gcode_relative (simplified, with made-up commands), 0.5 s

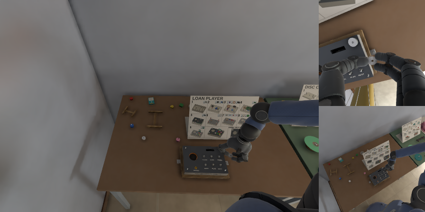R 411 -503 83, 0 0 -100, -59 -80 0, 13, tips 0 -20 158, 15 16 160, -15 16 160. Base. Camera 131 -28 923, 66 -15 -74, -23 -97 -1

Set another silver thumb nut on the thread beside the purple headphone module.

G91 G1 X-8.1 Y136.8 Z0.4 A0.2 B-0.2 C38.4 S0.0
M100 (middle) 0.0 -1.1 -0.5
